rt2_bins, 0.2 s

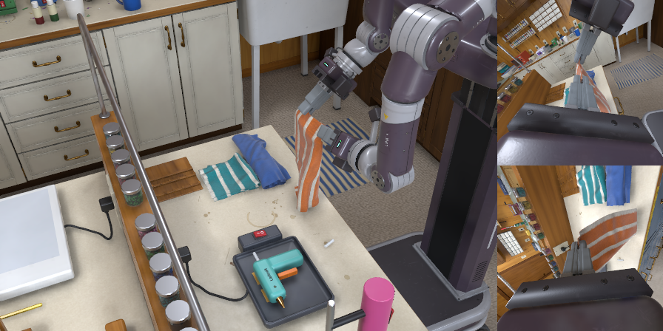R 405 -35 1047, 74 1 -67, -67 -1 -74, 3. L 405 64 1044, 12 -97 -20, -79 3 -61, 3. Base. Camera 888 925 1780, -25 -72 -64, -93 36 -4

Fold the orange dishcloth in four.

0 130 127 127 128 128 128 255 130 128 127 128 128 128 243 128 128 128
